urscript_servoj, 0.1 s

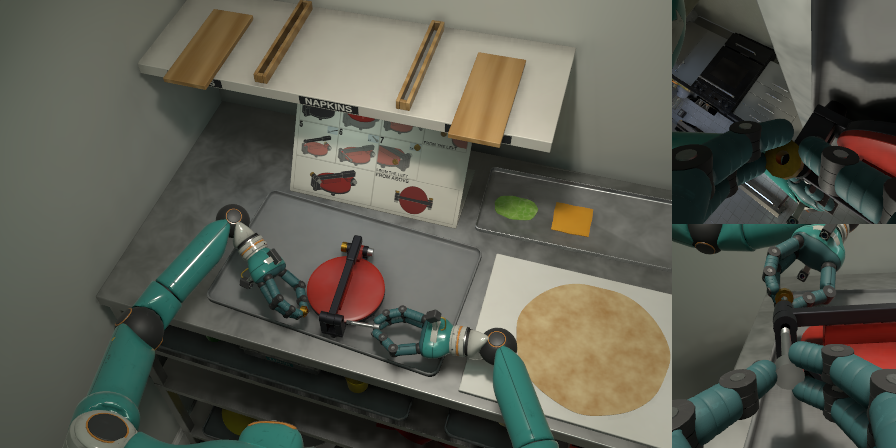R joints 48 47 -36 82 138 -63 5, 491 -67 76, -5 99 -14, 100 5 0, 7, tips 0 -12 145, 12 11 146, -12 12 146. L joints 64 36 -29 58 116 -105 -144, 485 111 71, -46 -77 -44, 84 -21 -51, 10, tips 0 18 145, 12 -3 145, -12 -17 147. Torso joints 474. Base. Camera -219 -333 1374, 56 27 -78, 34 -94 -7
servoj([0.8438, 0.8160, -0.6326, 1.4279, 2.4156, -1.0914, 0.0959]) # right
rq_move(242) # right
set_thumb([0.000, -0.012, 0.145]) # right
set_index([0.012, 0.011, 0.146]) # right
set_middle([-0.012, 0.012, 0.146]) # right
servoj([1.1108, 0.6361, -0.5013, 1.0042, 2.0267, -1.8243, -2.5196]) # left
rq_move(234) # left
set_thumb([0.000, 0.018, 0.145]) # left
set_index([0.012, -0.003, 0.145]) # left
set_middle([-0.012, -0.017, 0.147]) # left
set_torso([0.474])
set_base([0.000, 0.000, 0.0000])

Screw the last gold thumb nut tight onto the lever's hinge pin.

servoj([0.8429, 0.8158, -0.6362, 1.4415, 2.4076, -1.0749, 0.1044]) # right
rq_move(255) # right
set_thumb([0.000, 0.002, 0.139]) # right
set_index([0.012, 0.000, 0.141]) # right
set_middle([-0.012, -0.001, 0.140]) # right
rq_move(255) # left
set_thumb([0.000, 0.014, 0.144]) # left
set_middle([-0.012, -0.012, 0.144]) # left
